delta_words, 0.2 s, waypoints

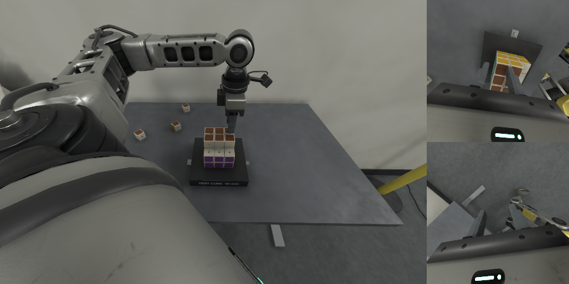R 441 237 -103, 0 100 0, -43 0 -90, 51. L 55 295 351, 0 100 0, -2 0 -100, 38. Base. Head 46 47. Camera 1248, 0 73 68, 100 0 0

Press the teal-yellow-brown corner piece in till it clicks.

R right 0 L left 2 down 6 away 15 tipaway 0 B500500500
